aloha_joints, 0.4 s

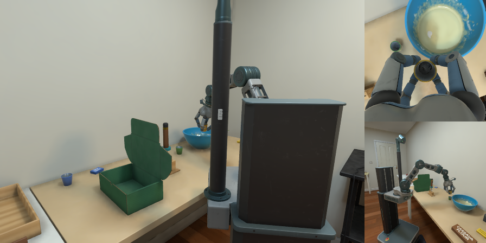R joints 20 -54 29 85 0 44 137, 647 237 191, 33 21 -92, -18 -94 -28, 40, tips 0 -28 158, 29 0 157, 0 31 158, -31 0 157. Torso joints 578. Base. Camera -740 189 504, 97 13 -20, 13 -99 0
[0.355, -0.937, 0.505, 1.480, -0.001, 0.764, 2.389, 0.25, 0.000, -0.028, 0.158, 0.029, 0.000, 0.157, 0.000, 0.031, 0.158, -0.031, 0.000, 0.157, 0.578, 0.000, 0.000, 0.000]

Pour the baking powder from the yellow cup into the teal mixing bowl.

[0.064, -0.562, 0.838, 0.959, 0.173, 0.956, 2.456, 0.15, 0.000, -0.019, 0.155, 0.020, 0.002, 0.154, -0.003, 0.016, 0.152, -0.016, 0.001, 0.152, 0.578, 0.000, 0.000, 0.000]
